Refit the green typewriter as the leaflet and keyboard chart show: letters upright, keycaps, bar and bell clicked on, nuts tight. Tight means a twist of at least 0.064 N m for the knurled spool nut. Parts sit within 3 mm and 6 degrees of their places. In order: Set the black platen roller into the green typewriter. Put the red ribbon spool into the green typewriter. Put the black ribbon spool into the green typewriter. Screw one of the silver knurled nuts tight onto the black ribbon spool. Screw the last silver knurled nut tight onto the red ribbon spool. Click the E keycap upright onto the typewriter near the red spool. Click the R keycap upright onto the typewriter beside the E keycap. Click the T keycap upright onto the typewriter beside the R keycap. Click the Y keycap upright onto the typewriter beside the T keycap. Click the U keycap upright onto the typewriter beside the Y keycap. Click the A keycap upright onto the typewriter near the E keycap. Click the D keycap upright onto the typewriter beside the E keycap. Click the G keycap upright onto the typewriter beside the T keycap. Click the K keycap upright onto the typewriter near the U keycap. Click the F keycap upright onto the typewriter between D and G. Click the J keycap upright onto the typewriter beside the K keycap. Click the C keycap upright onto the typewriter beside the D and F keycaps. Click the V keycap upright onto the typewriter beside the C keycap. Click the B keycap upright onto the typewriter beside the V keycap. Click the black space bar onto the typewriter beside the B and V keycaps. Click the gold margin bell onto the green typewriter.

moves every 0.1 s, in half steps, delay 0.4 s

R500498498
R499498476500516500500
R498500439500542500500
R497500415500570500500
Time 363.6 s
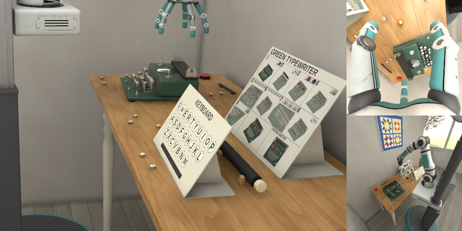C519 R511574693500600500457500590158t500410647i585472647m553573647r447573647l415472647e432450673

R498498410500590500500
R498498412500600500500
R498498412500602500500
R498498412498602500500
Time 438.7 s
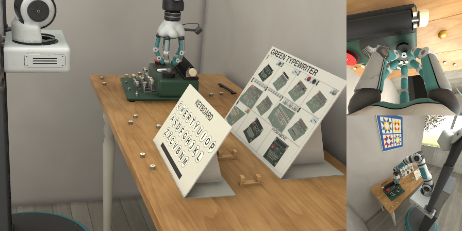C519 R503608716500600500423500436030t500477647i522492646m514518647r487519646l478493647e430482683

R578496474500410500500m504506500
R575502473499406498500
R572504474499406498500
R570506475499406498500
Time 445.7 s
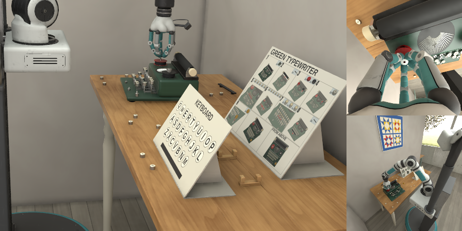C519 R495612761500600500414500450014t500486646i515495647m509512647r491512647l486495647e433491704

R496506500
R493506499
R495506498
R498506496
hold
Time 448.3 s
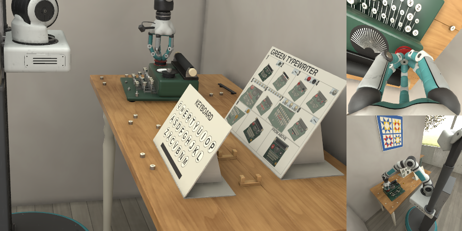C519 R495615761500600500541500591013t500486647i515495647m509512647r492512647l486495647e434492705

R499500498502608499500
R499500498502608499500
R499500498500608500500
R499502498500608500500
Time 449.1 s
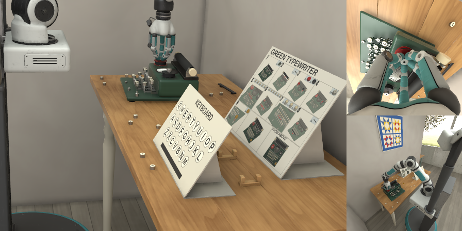C519 R495615761500600500594500466014t500486647i515496647m509512647r491512647l486495647e434492705

R498502496502606499500
R498500496500606500500
R498502496500608500500
R497502497500580500500
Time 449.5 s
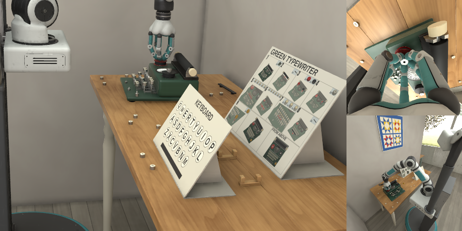C519 R495615761500600500532500405013t500486647i515495647m509512647r491512647l486495647e434492705

R497500497500538500500
hold
hold
Ri485506491m490488491r511490491
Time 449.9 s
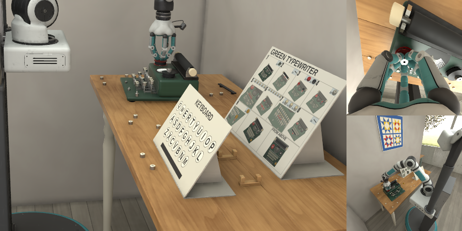C519 R495615761500600500455500411013t500486647i515495647m509512647r491512647l486495647e434492705

R498502496500502500500t500505497i493503496m495494496r505495496l507501496
R498502496500504500500t500499500i499500500m500500501r500500501l500500501
R498502496500500500500i501500500m500501500r500501500l499500500
R498502496500488500500m500501500r500501500
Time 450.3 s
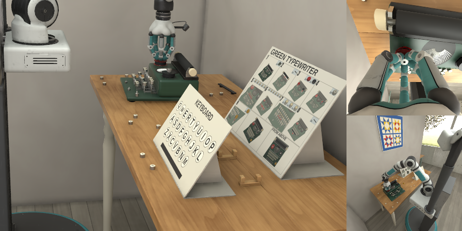C519 R495615761500600500441500419013t500486647i515495647m509512647r491512647l486495647e434492705

R497502497500452500500t500499499i501500499m500501499r500501499l499500499
R497500497500414500500i501500499m501501499r499501499l499499499
R499498498500396500500t500495500i505498500m504504500r497504500l495498500
R499498498500394500500t500495500m504504500
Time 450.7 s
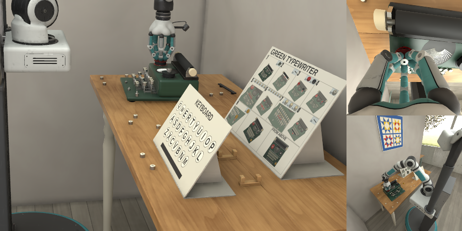C519 R495615761500600500441500419017t500484647i516495647m510513647r490513647l484495647e434492705

R499496498500394500500t500496500i503499500l497499500
R498496496500394500500t500499500m501501500l499500500
R499498498500394500500i499500500
R499498498500392500500m499499500
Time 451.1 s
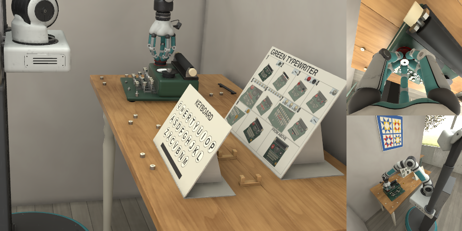C519 R495615761500600500499500400023t500481647i519494647m511516647r489516646l482494646e434492705

R499498498500392500500r500499500
R498498496500394500500
R498498496500394500500
R499496498500394500500
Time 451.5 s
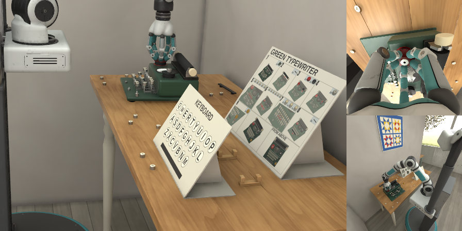C519 R495615761500600500571500430027t500478647i521493647m513517647r487518647l480493646e434492705

R499498498500394500500
R499498498500392500500
R498498496500392500500
R499498498500394500500
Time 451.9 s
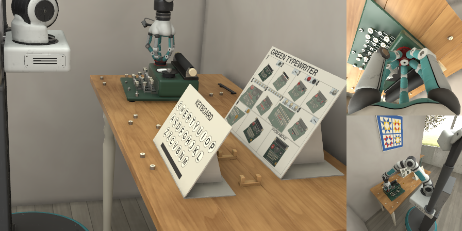C519 R495615761500600500600500502026t500479647i520493647m512517647r487517647l480493646e434492705

R499498498500394500500
R497498499500394500500
R497496497500394500500
R498496496500392500500
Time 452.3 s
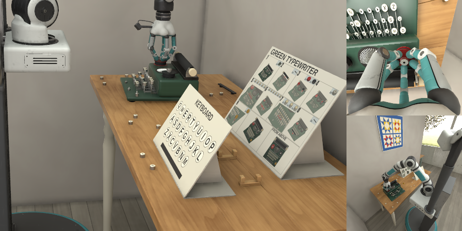C519 R495615761500600500568500574026t500479647i520493647m512517647r487517647l480493646e434492705

R499498498500392500500
R499498498500394500500
R499498498502394499500
R499498498502394499500
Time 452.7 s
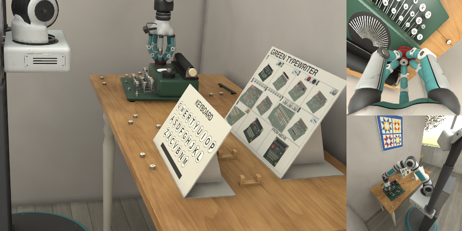C519 R494615761500600500495500600026t500479647i520493647m512517647r487517647l480493646e434492705

R498498496499394498500
R498498496499394498500
R497496499500392500500
R499496498500392500500
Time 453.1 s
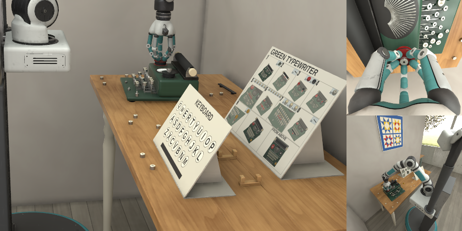C519 R495615761500600500424499566026t500479647i520493647m512517647r487517647l480493646e434492705

R499498498500394500500
R498498496500422500500
R498498496500464500500
hold
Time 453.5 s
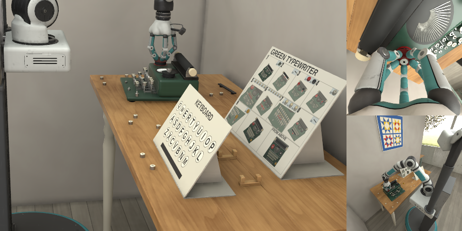C519 R495615761500600500400500491026t500479647i520493647m512517647r487517647l480493646e434492705

R499498498
Rr501500500
R497496499502498499500t500504500i496501500m498497500r503497500l503501500
R497494499502494499500t500505500i495502500m497496500r504496500l504502500
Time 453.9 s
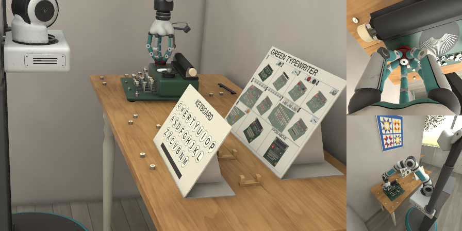C519 R495615761500600500415500448026t500479647i520493647m512517647r487517647l480493646e434492705

R499494498500492500500t500505500i495502500m497496500r503495500l505502500
R499496498500492500500t500505500i495502500m497496500r504495500l505502500
R499498498500520500500t500501500i499500500m499499500l505501500
R499498498500566500500t500503498i494501497m497495497r503496497l504501498
R499500498500594500500t500507495i489503493m493491493r506491493l509502494
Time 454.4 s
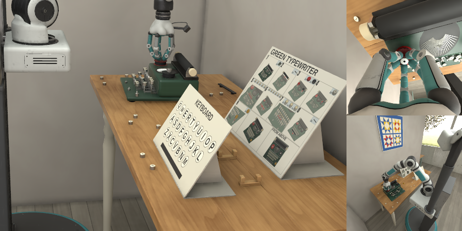C519 R495614761500600500416500446019t500482647i517495647m511514647r490514647l483495647e434492704

R498500496500602500500t500511494i484506490m491487491r508487490l513504491
R498498496500602500500t500511494m491488491
R499496498500604500500
R498496496500604500500
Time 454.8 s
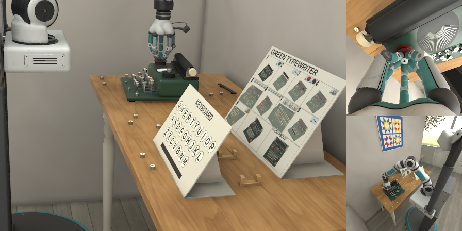C519 R495614761500600500404500472016t500483647i515494647m510513647r492512647l486496647e434492705

R498496496502602499500m493488492
R498496496502602499500
R497496497500604500500
R497496497500604500500
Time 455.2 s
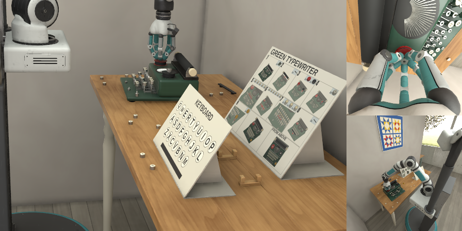C519 R495615761500600500412500547014t500484646i515495646m508512646r492511646l486495646e434492705

R497496497500604500500
R497496497501602502500
R497498499501602502500
R497498499500604500500m494487492r508487491l513505492
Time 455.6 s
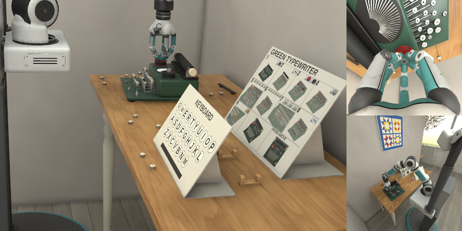C519 R495615761500600500470500595014t500484646i514495646m508512646r492512646l486495646e434492704

R497496499500604500500
R497496499500602500500
R497498499500602500500
R497498499502604499500
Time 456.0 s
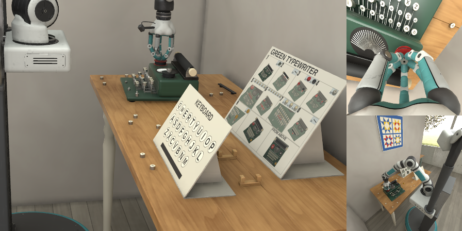C519 R495615761500600500545500589014t500484646i514495646m508512646r492512646l486495646e434492704

R497496499502604499500
R497496499500604500500
R497498499500602500500
R497498499502602499500
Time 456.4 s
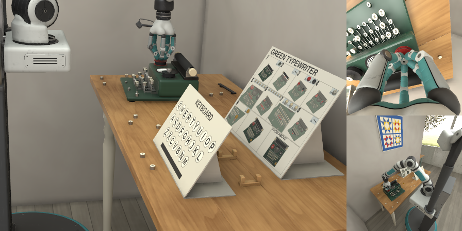C519 R495615761500600500595500533014t500484646i514495646m508512646r492512646l486496646e434492705

R497496499502604499500
R497498499500604500500
R497498499500602500500
R497496499502602499500
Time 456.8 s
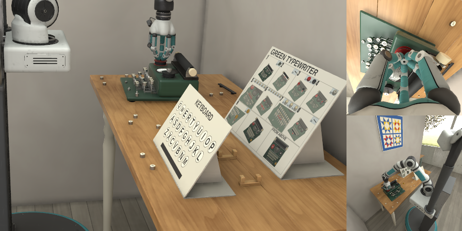C519 R495615761500600500590500457014t500484646i514495646m508512646r492512646l486496646e434492705

R497498499502604499500
R499498498500604500500
R499498498500604500500i486506491m495486492
R499498498500600500500
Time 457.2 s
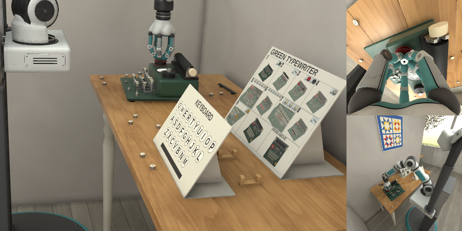C519 R495615761500600500535500406014t500485646i514495646m509512646r492512646l486496646e434492705

R499496498500568500500
R499498498500528500500
Rt500509495i487506492m495489493r506488492l510504494
Rt500507496i490505494m497491495r504490494l508503496
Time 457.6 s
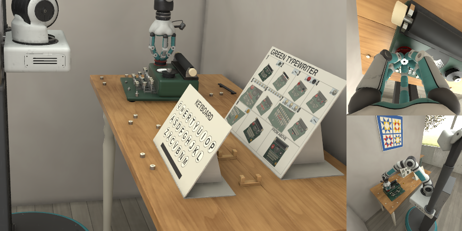C519 R495615761500600500459500409014t500484646i515495646m509512646r492512646l486496646e434492705

hold
hold
hold
hold
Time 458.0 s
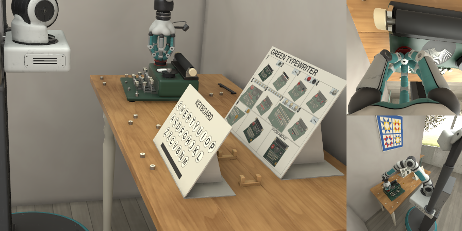C519 R495615761500600500441500420014t500484646i515495646m509512646r492512646l486496646e434492705

hold
R501498497502504499500t500504498i494503497m498494497r503494497l505502497
Rt500501500i499501500m500499500r500499500l501500500
R498498496500500500500t500499500i501500500m501500500r499500500l499500500
R498498496500488500500m501500500
R499500498500452500500t500499499i501500499m501501499r500500499l499500499
R499498498500414500500t500499500i501500500r500501500
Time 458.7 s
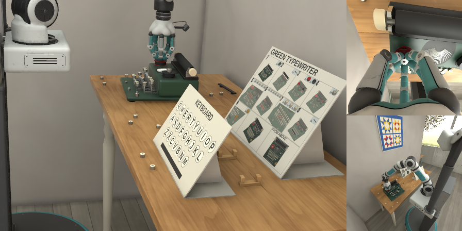C519 R495615761500600500440500420015t500484646i515495646m509513646r491512647l486496646e434492705

R498498496500396500500t500497500i503499500m502502500r499503500l497499500
R498498496500394500500t500498500m502502500r499503499
R499498498500394500500r499502499
R499498498500394500500t500499500i502499500r498502500
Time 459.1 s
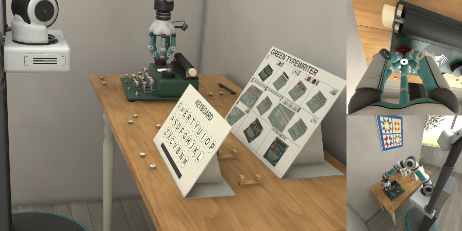C519 R495615761500600500461500408018t500483646i516495646m510514646r490513647l484495646e434492705

R499498498500394500500m500501500l499499500
R498498496500392500500
R499498498500392500500
R499496498502394499500
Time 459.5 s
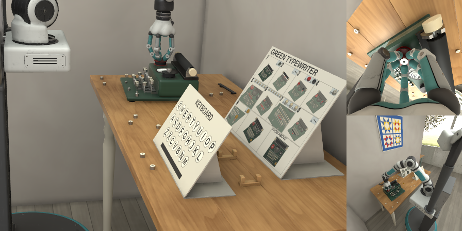C519 R495615761500600500538500408023t500480646i519494647m512516646r489516646l481494646e434492705

R497496499500394500500
R498498496500394500500
R499500498500394500500
R498498496500394500500
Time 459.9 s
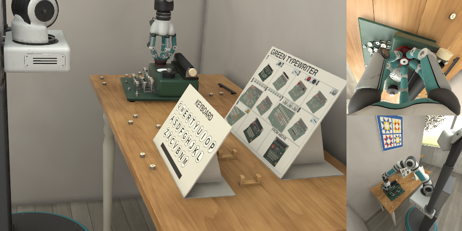C519 R495615761500600500593500464025t500480646i520494647m512516646r488517646l481493646e434492705

R497496499500392500500
R499498498500392500500
R499498498500394500500
R498498496500394500500
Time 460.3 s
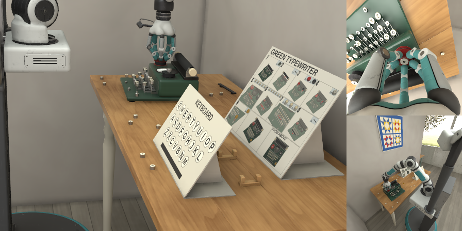C519 R495615761500600500591500541025t500480646i520494647m512516646r488517646l481493646e434492705

R498498496500394500500
R499498498500394500500
R499498498500392500500
R497498499500392500500
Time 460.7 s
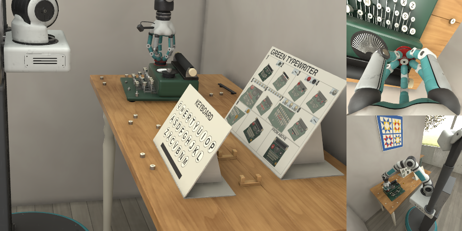C519 R495615761500600500534500594025t500480646i520494647m512516646r488517646l481493646e434492705

R497498499499394498500
R499496498501394497500
R498496496500394500500
R498498496500394500500
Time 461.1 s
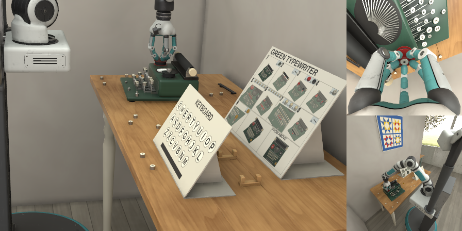C519 R495615761499600500456500590025t500480646i520494647m512516646r488517646l481493646e434492705

R499498498500394500500
R499498498500392500500
R498498496500394500500
R498498496500422500500
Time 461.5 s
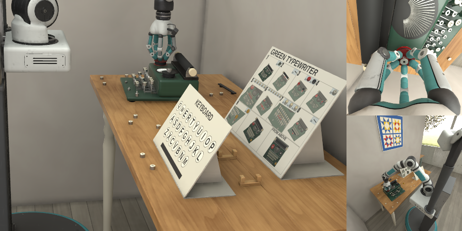C519 R495615761500600500405500531025t500480646i520494647m512516646r488517646l481493646e434492705

R499498498500464500500
hold
hold
R498496496502500499500
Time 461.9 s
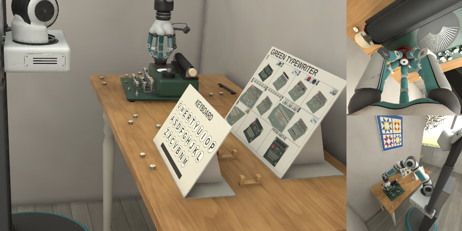C519 R495615761500600500410500456025t500480646i520494647m512516646r488517646l481493646e434492705

R498496496502496499500t500503500i496501500m498498500r502497500l503501500
R497496497500492500500t500504500i495501500m498497500l504502500
R497496499500492500500r503496500
R499496498500500500500t500504500i495502500m498497500r503496500l504502500
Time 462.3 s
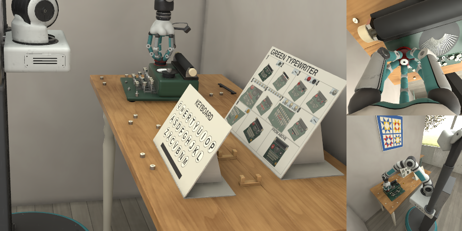C519 R495615761500600500415500448025t500480646i520494647m512516646r488517646l481493646e434492705

R499498498500538500500t500504500i499500499m498497500r503496500l505501500
R499498498500578500500t500499500i500500499m498497500r500499500l501500500
R498498496500598500500t500501499i496501498m499499499r502497498l503500498
R498498496500604500500t500506497i489504495m495494496r505493495l508502495
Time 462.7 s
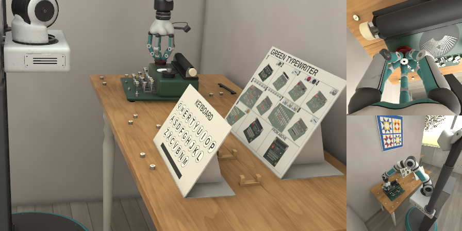C519 R495615761500600500417500444018t500483646i517494647m510514646r490514647l484495647e434492704

R499498498500604500500t500511495i485505493m492491493r508488492l514504492
R499498498500602500500t500511494i484506491m491489492r510487491l516504491
R499498498502602499500i485505491l516503491
R499498498502604499500
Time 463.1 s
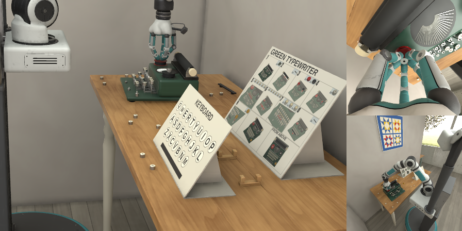C519 R495614761500600500400500498016t500483647i516495647m510512646r491513647l484495647e434492704

R498498496500604500500i485503491
R499498498500604500500m491490492
R499498498500604500500
R498498496500602500500
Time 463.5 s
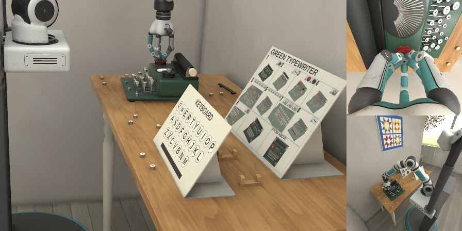C519 R495615761500600500427500569014t500485646i514496646m509512646r491512646l485497646e434492704

R498498496500602500500
R498498496500604500500i485503492l516501492
R498498496500604500500
R498498496502602499500
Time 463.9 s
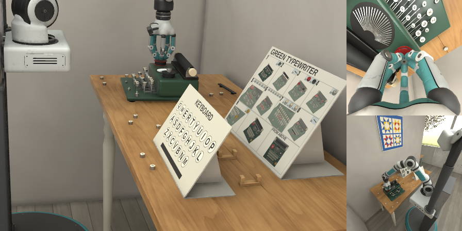C519 R495615761500600500497500600013t500485646i514496646m509511646r492512646l485497646e434492704

R498498496502602499500
R497498497501604502500
R497498497501604502500
R498498496500604500500
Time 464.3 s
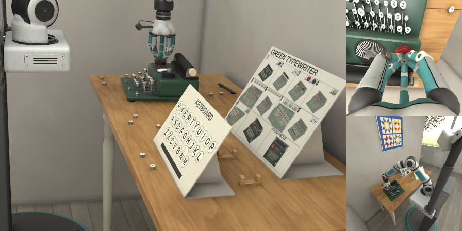C519 R495615761500600500567500574013t500485646i514496646m509511646r492512646l485496646e434492705

R497498497500602500500m490491493l516501491
R497498499500602500500
R497498499500604500500
R497498499500604500500
